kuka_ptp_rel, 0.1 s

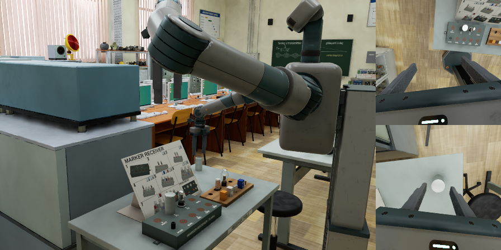R joints 74 51 -101 50 -82 66 -153, 664 -597 117, 0 0 -100, -48 -88 0, 66. L joints 121 57 -87 119 119 -106 66, 454 299 580, 0 0 -100, 0 -100 0, 128. Torso joints 862. Base. Camera 28 1200 709, 36 -91 -21, -93 -37 2

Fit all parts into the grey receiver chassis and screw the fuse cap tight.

R: PTP_REL {A1 -1.31, A2 -0.97, A3 0.28, A4 -1.76, A5 0.39, A6 -0.87, A7 -0.88}
